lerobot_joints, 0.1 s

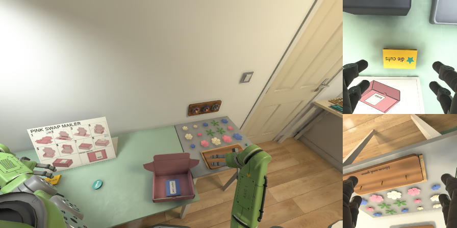R joints 18 -34 59 102 139 131 28, 444 -280 148, 41 0 -91, 0 100 0, 126, tips 18 -75 147, 18 74 147, -18 74 146, -18 -74 147. L joints 68 43 20 36 142 120 0, 320 747 94, 6 1 -100, -31 95 -1, 102, tips 19 59 147, 18 -59 147, -18 -59 146, -18 59 147. Torso joints 712. Base. Camera 116 8 767, 75 5 -66, 6 -100 0
{"right_j1.pos": 17.6, "right_j2.pos": -34.1, "right_j3.pos": 59.1, "right_j4.pos": 102.3, "right_j5.pos": 139.3, "right_j6.pos": 131.4, "right_j7.pos": 27.8, "right_grip.pos": 100, "right_thumb_x.pos": 18.1, "right_thumb_y.pos": -74.5, "right_thumb_z.pos": 146.6, "right_index_x.pos": 18.4, "right_index_y.pos": 73.8, "right_index_z.pos": 146.6, "right_middle_x.pos": -18.4, "right_middle_y.pos": 74.1, "right_middle_z.pos": 146.5, "right_ring_x.pos": -18.4, "right_ring_y.pos": -74.3, "right_ring_z.pos": 146.5, "left_j1.pos": 67.7, "left_j2.pos": 43.2, "left_j3.pos": 20.1, "left_j4.pos": 36.2, "left_j5.pos": 142.1, "left_j6.pos": 120.2, "left_j7.pos": -0.3, "left_grip.pos": 81, "left_thumb_x.pos": 18.7, "left_thumb_y.pos": 59.5, "left_thumb_z.pos": 147.0, "left_index_x.pos": 18.4, "left_index_y.pos": -59.0, "left_index_z.pos": 146.9, "left_middle_x.pos": -18.4, "left_middle_y.pos": -59.2, "left_middle_z.pos": 146.3, "left_ring_x.pos": -18.4, "left_ring_y.pos": 59.3, "left_ring_z.pos": 146.9, "t1.pos": 711.5, "forward.pos": 0.0, "left.pos": 0.0, "turn_left.pos": 0.0}

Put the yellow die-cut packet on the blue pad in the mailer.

{"right_j1.pos": 17.6, "right_j2.pos": -34.1, "right_j3.pos": 59.2, "right_j4.pos": 102.3, "right_j5.pos": 139.2, "right_j6.pos": 131.4, "right_j7.pos": 27.8, "right_grip.pos": 100, "right_thumb_x.pos": 18.1, "right_thumb_y.pos": -74.4, "right_thumb_z.pos": 146.7, "right_index_x.pos": 18.4, "right_index_y.pos": 73.6, "right_index_z.pos": 146.9, "right_middle_x.pos": -18.4, "right_middle_y.pos": 74.1, "right_middle_z.pos": 146.5, "right_ring_x.pos": -18.4, "right_ring_y.pos": -74.2, "right_ring_z.pos": 146.6, "left_j1.pos": 67.6, "left_j2.pos": 43.8, "left_j3.pos": 18.4, "left_j4.pos": 36.0, "left_j5.pos": 143.3, "left_j6.pos": 118.2, "left_j7.pos": 0.9, "left_grip.pos": 81, "left_thumb_x.pos": 18.7, "left_thumb_y.pos": 59.6, "left_thumb_z.pos": 147.0, "left_index_x.pos": 18.4, "left_index_y.pos": -59.3, "left_index_z.pos": 146.8, "left_middle_x.pos": -18.4, "left_middle_y.pos": -59.2, "left_middle_z.pos": 146.3, "left_ring_x.pos": -18.4, "left_ring_y.pos": 59.3, "left_ring_z.pos": 147.1, "t1.pos": 711.5, "forward.pos": 0.1, "left.pos": 0.1, "turn_left.pos": 0.0}
